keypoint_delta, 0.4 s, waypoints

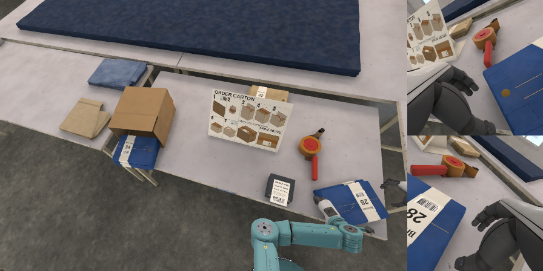R 727 995 206, -21 98 -3, -13 0 99, 63, tips 15 8 124, 21 86 125, 4 86 125. L 434 996 146, 20 98 6, 28 0 -96, 63, tips 15 -8 125, 21 -86 125, 4 -86 125. Base. Camera 1850, -9 87 49, 99 11 0

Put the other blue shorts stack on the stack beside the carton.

R497525499501500500502500500t500500500i500500500m500499500 L503523501499500499500500500t500500500i500500500m500500500 B500500500
